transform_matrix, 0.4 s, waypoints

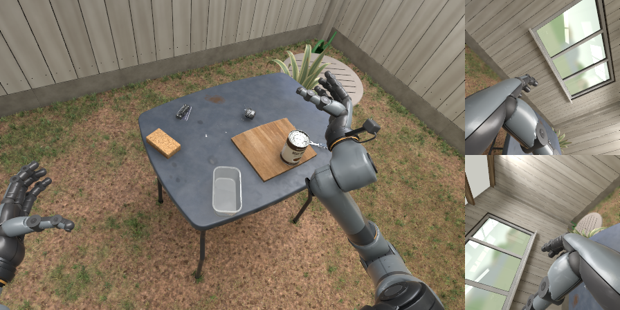R 538 -351 418, 96 22 16, 25 -95 -19, 96, tips 17 -13 122, 29 106 124, 6 106 125, -18 107 121. L 567 220 324, 18 -98 9, -97 -16 19, 96, tips 17 36 107, 32 -130 106, 6 -131 107, -20 -131 104. Camera 211 133 835, 45 -39 -80, -51 -85 13
right matrix: -0.113 0.251 0.961 0.538 -0.221 -0.950 0.222 -0.351 0.969 -0.187 0.163 0.418; gripper: 0.096; thumb: 0.017 -0.013 0.122; index: 0.029 0.106 0.124; middle: 0.006 0.106 0.125; ring: -0.018 0.107 0.121
left matrix: 0.168 -0.969 0.181 0.567 0.123 -0.162 -0.979 0.220 0.978 0.187 0.092 0.324; gripper: 0.096; thumb: 0.017 0.036 0.107; index: 0.032 -0.130 0.106; middle: 0.006 -0.131 0.107; ring: -0.020 -0.131 0.104

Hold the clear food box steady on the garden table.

right matrix: -0.113 0.251 0.961 0.538 -0.221 -0.950 0.222 -0.352 0.969 -0.187 0.163 0.418; gripper: 0.071; index: 0.029 0.105 0.123; middle: 0.006 0.043 0.079; ring: -0.013 0.040 0.069
left matrix: 0.167 -0.969 0.181 0.567 0.123 -0.162 -0.979 0.220 0.978 0.186 0.092 0.324; thumb: 0.017 0.037 0.106; ring: -0.021 -0.131 0.104
